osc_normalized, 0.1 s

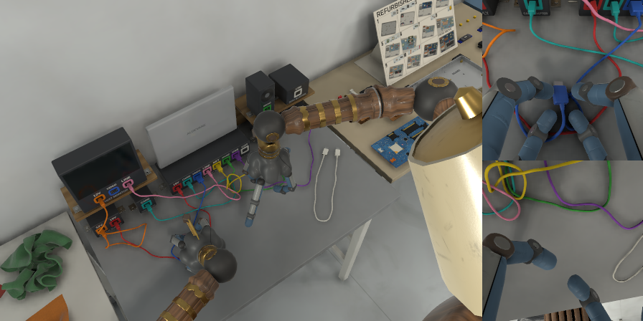R 655 -123 108, 0 0 -100, -87 -50 0, 28, tips 0 -24 163, 145 0 159, 0 23 163, -146 0 158. L 678 153 28, 71 -1 -71, 50 -71 50, 36, tips 0 30 179, 30 0 179, 0 -25 177, -26 0 177. Base. Camera 87 302 1184, 52 -31 -80, -56 -83 -5

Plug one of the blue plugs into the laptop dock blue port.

[0.000, 0.000, 0.000, 0.000, 0.000, 0.000, 0.71, 0.000, 0.000, 0.000, 0.000, 0.000, 0.000, 0.000, 0.000, 0.000, 0.000, 0.000, 0.000, 0.000, 0.000, 0.000, 0.000, 0.000, 0.000, 0.54, 0.000, 0.000, 0.000, 0.000, 0.000, 0.000, 0.000, -0.010, 0.005, -0.008, 0.000, 0.006, 0.000, 0.000, 0.000]
